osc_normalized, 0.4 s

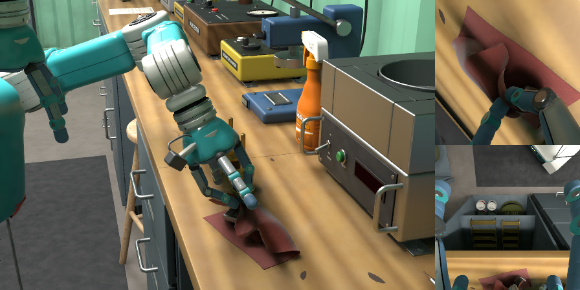R 455 -65 1086, 0 0 -100, 0 100 0, 126, tips 0 -73 123, 72 0 123, 0 72 123, -72 0 123. L 651 149 933, 45 8 -89, -58 -73 -36, 0, tips 0 6 123, 98 0 106, 0 -6 121, -100 0 105. Camera 1034 -528 1345, -48 79 -38, 85 52 -1

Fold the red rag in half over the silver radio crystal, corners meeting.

[0.000, 0.000, 0.000, 0.000, 0.000, 0.000, -1.00, 0.000, 0.000, 0.000, 0.000, 0.000, 0.000, 0.000, 0.000, 0.000, 0.000, 0.000, 0.000, 0.061, 0.091, 0.053, -0.311, 0.107, 0.231, 1.00, 0.000, 0.000, 0.000, 0.000, 0.000, 0.000, 0.000, 0.000, 0.000, 0.000, 0.000, 0.000]
